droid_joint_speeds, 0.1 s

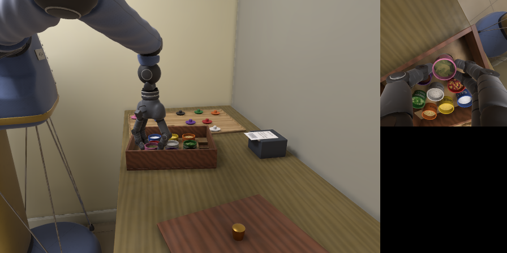R joints 115 63 -125 133 -74 -1 23, 531 -369 73, 0 0 -100, -69 72 0, 45, tips 0 -34 176, 15 33 178, -15 33 178. Torso joints 671. Base. Camera 386 -1275 475, 29 90 -34, 95 -30 1

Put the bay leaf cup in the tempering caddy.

[-0.06, -0.02, 0.00, 0.00, 0.03, -0.05, 0.02, 0.80, 0.000, 0.000, 0.000, 0.000, 0.000, 0.000, 0.000, 0.000, 0.000, -0.004, 0.000, 0.000, 0.00]
